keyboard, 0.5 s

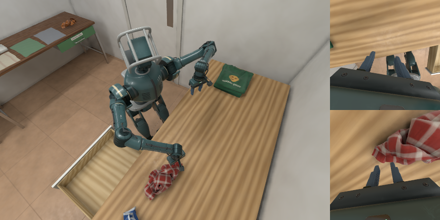R 35 1018 293, 0 100 1, -84 0 -54, 30. L 188 787 704, -1 100 -1, -87 -1 -50, 55. Base. Camera 1902, -3 82 57, 100 4 0

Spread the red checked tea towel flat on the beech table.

R> d16 f29 s5 e16 x3
